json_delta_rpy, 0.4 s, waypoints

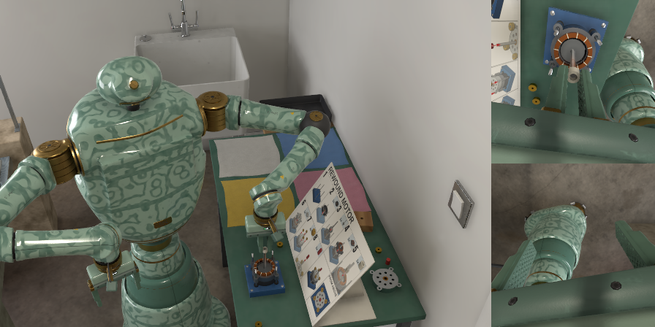R 354 -209 189, 0 1 -100, 1 -100 -1, 98. L 393 225 160, -1 -1 -100, -37 -93 1, 14. Base. Camera 1285 -308 1335, -68 36 -63, 49 87 -2

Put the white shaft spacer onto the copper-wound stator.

{"right": {"position": {"x": 0.2, "y": -0.3, "z": 0.6}, "rotation": {"roll": -0.5, "pitch": 0.0, "yaw": -0.1}}, "left": {"position": {"x": 0.3, "y": 0.0, "z": -7.4}, "rotation": {"roll": 0.1, "pitch": 0.2, "yaw": -0.1}, "grip": 0.10}, "base": {"forward": 0.0, "left": 0.1, "turn_left": 0.0}}
